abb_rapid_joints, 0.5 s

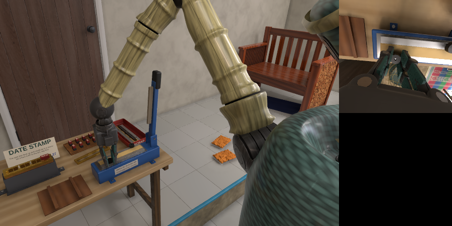R joints 162 33 -23 122 -41 -33 -105, 520 -532 91, 0 0 -100, -96 -28 0, 21. Torso joints 582. Base. Camera 415 259 695, -16 -87 -46, -98 18 0
MoveAbsJ [162.2,32.8,-22.9,122.4,-40.7,-33.5,-104.9], vmax, fine, tool0;
g_MoveTo 20.6;
Set_torso [582.1];
Set_base [0.0,0.0,0.0];

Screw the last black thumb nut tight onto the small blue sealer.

MoveAbsJ [163.1,34.9,-21.8,122.4,-44.8,-35.6,-111.9], vmax, fine, tool0;
g_MoveTo 10.8;
